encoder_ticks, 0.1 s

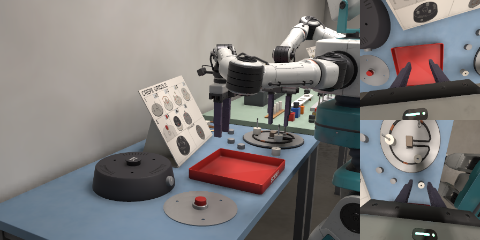R joints 113 7 -105 114 -73 71 2, 305 24 120, 0 0 -100, -99 -15 0, 50. L joints 95 75 -88 124 95 -96 63, 360 323 138, 0 0 -100, 24 -97 0, 62. Torso joints 331. Base. Camera -369 1374 502, 64 -73 -25, -75 -66 0
3328,2132,858,3341,1213,2857,2071,50,3134,2902,1052,3455,3134,961,2763,62,331,0,0,2048

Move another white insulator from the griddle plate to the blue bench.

3331,2233,836,3378,1205,2869,2006,50,3132,2902,1051,3456,3132,962,2763,62,332,0,0,2048
